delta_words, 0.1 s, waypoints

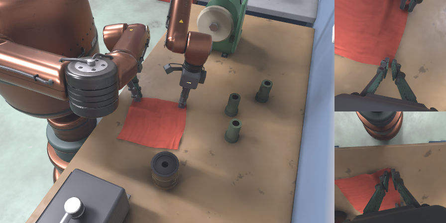R -125 757 705, 15 99 -3, 18 0 98, 12. L 51 757 670, -15 99 2, 18 1 98, 12. Camera 780, -1 77 64, 100 1 0

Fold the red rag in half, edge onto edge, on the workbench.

R down 3 near 3 cw 1 close 4 L left 1 down 3 near 2 tipaway 1 close 3
